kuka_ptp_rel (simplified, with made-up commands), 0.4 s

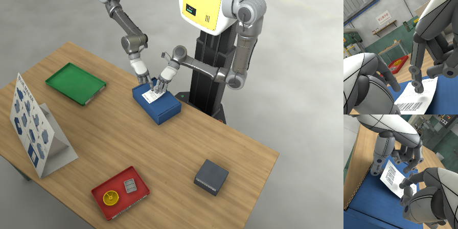R joints 34 57 -77 128 31 -37 19, 429 -96 895, 4 10 -99, 34 93 10, 0, tips 27 85 101, 31 119 131, 6 44 71, -11 40 63. L joints 2 11 -70 108 -57 -88 87, 422 6 899, 45 2 -89, -85 -29 -43, 22, tips 15 -24 122, 17 -77 123, 7 -48 80, -11 -43 71. Torso joints 852. Base. Camera 1149 686 2052, -46 -37 -81, -66 75 4

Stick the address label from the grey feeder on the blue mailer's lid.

R: PTP_REL {A1 -1.70, A2 -1.14, A3 -0.38, A4 -2.19, A5 -1.45, A6 1.30, A7 -0.84}
L: PTP_REL {A1 0.10, A2 -0.03, A3 0.12, A4 -0.21, A5 0.08, A6 0.16, A7 0.08}
L: GRIP(21.2)
L: SET_thumb({thumb_x 0.1, thumb_y -1.0, thumb_z 0.1})
